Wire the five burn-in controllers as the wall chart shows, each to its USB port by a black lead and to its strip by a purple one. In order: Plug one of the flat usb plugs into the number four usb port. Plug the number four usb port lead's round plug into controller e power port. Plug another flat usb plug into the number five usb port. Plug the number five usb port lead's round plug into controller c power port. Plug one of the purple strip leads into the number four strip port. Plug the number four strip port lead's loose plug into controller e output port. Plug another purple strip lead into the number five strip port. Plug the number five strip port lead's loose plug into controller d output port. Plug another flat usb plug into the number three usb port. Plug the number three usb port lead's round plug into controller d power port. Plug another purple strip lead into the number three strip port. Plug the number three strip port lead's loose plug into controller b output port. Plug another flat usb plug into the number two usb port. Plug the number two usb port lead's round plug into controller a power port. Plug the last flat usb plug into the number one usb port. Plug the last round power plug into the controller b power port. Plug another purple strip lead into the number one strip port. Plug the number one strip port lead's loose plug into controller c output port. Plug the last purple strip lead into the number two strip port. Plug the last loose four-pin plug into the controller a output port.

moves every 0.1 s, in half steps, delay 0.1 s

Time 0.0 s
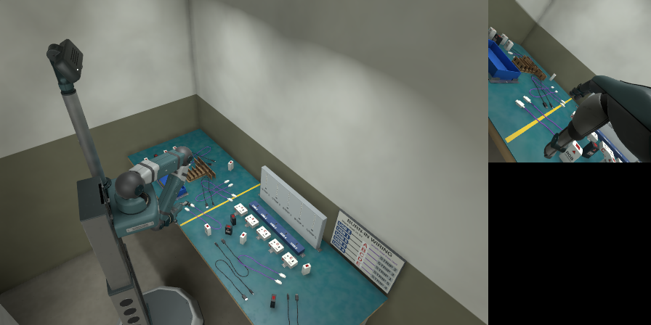C540 R418866568522588542548453574096t515488623i521606624m504606625e428769576

hold
Rm500498500
Ri498500500m500481499
Ri496500500m500456485
Ri495500500m501445462
Rm502458456
Ri498500500m502482468
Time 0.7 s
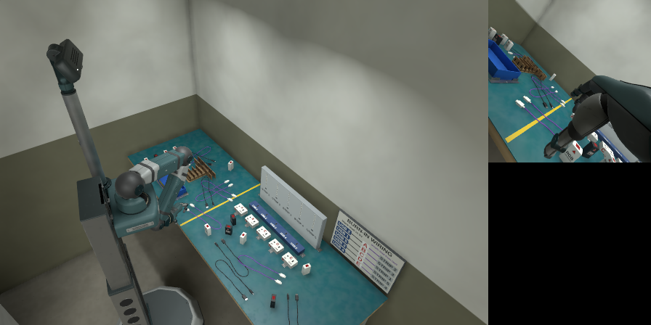C540 R418866568522588542548453574074t515488623i516605624m505548592e428770576

hold
Rm500499494
Rt500501500i499499500m500500496
R509500506498500498500t500511501i499489501
R526498514493502495500t500514501m500500498
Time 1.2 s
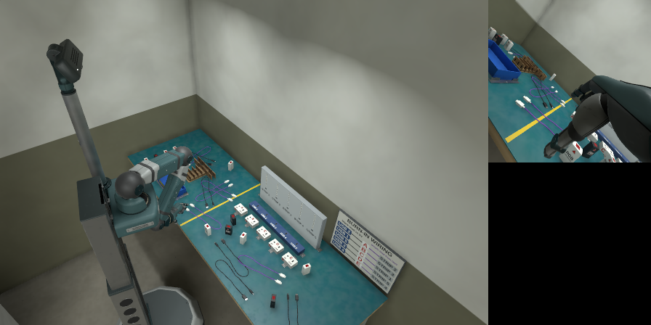C540 R419866568523588542548453574067t515491624i515601625m506544575e428769576

R541496523489502494500t500514499i500486496
R550492527487504492500t500511493i500487489
R566486529484504489500t500513485i501486483
R586478530478504488500t500511485i501489487
R597470528476504488500t501511489i502490493
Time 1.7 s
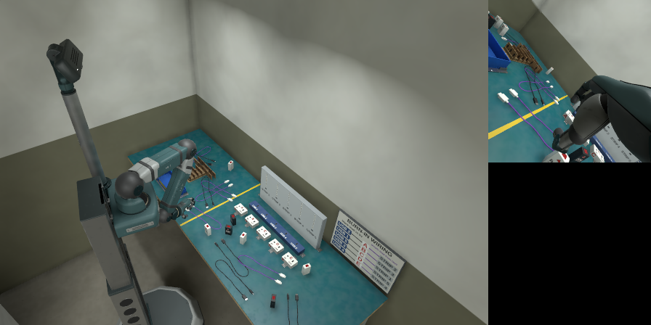C540 R434863575531591528546459579032t516514612i516578609m506544574e436751573

R600464523476504488500t500506496i500499499
R599456514474502488500t501512496i501491497m500500498
R598450506473502490500t500504499i500496500m501500500
R594444495475502492500t501502499m500500501
R591440489475502492500m500500501
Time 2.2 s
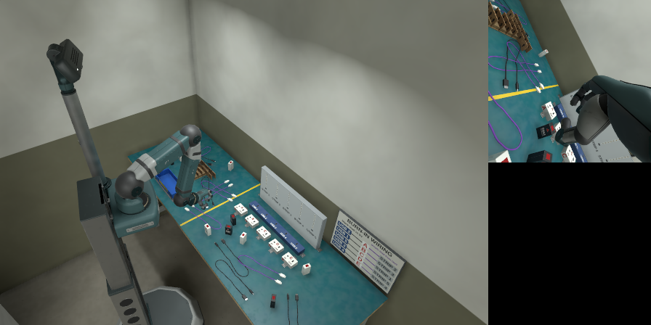C540 R460852577540591507545474585018t516524606i517570607m507544574e443724561

R586436480475500494500t500499500i500498500
R582432473477500494500t501508498i502490496m500500498
R576430468476500496500t500501500i500501500m500499500
R571428463478500496500m500500501
R566424456478500496500m500500501
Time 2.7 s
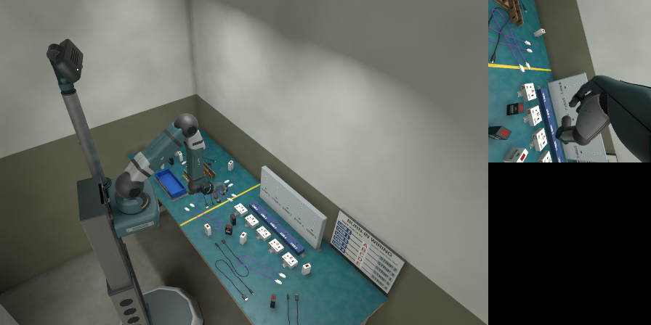C540 R481834570545589487544491589015t517526606i517568607m506543574e441700545

R559422449478500498500t500498501
R554420444478498498500
R546420443478498500500
R537426445482498501500
R529438450484498501500
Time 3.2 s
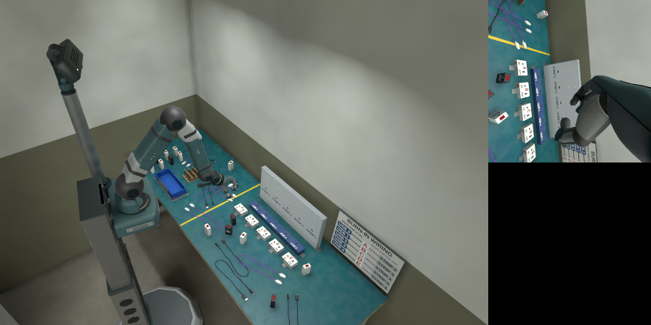C540 R493815557545585473543506590018t517524607i517570608m506543574e434686531

R521452459488498500500
R513464470492500501500
R508478479496500501500
R504490488
hold
